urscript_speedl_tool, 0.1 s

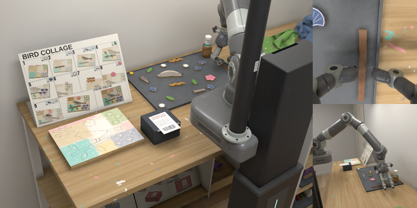R 367 1094 1823, 8 100 5, 87 -10 48, 19, tips 0 -22 158, 30 124 157, 0 20 160, -30 122 160. Base. Camera 1136, 2 60 80, 100 -3 0

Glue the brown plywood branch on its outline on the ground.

speedl(in_tool([-0.001, -0.007, 0.081, 0.00, 0.00, 0.00]), a=5)
rq_move(223)
set_thumb([0.000, 0.000, 0.000])
set_index([0.000, 0.000, 0.000])
set_middle([0.000, 0.000, 0.000])
set_ring([0.000, 0.000, 0.000])
set_base([0.000, 0.000, 0.00])
